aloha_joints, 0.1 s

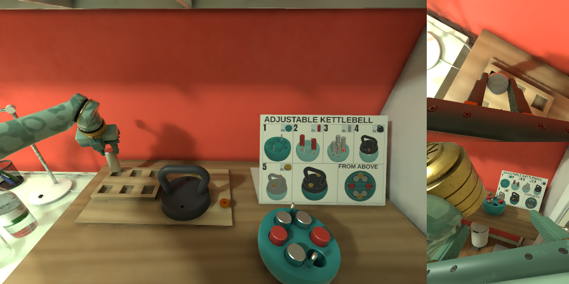R joints -42 -2 112 138 -63 121 -114, 108 -346 282, 80 57 -19, 59 -72 35, 110. L joints 92 76 -77 83 -137 89 19, 557 587 131, 33 26 -91, 59 -80 -1, 35. Torso joints 244. Base. Head 22 31. Camera 191 35 501, 79 32 -52, 37 -93 0
[1.605, 1.326, -1.353, 1.449, -2.387, 1.552, 0.329, 0.32, -0.736, -0.031, 1.950, 2.406, -1.092, 2.104, -1.996, 1.00, 0.244, 0.000, 0.000, 0.000, 0.381, 0.544]

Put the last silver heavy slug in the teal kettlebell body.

[1.719, 1.323, -1.327, 1.470, -2.441, 1.721, 0.224, 0.25, -0.736, -0.032, 1.948, 2.404, -1.096, 2.107, -2.000, 1.00, 0.244, 0.000, 0.000, 0.000, 0.380, 0.545]
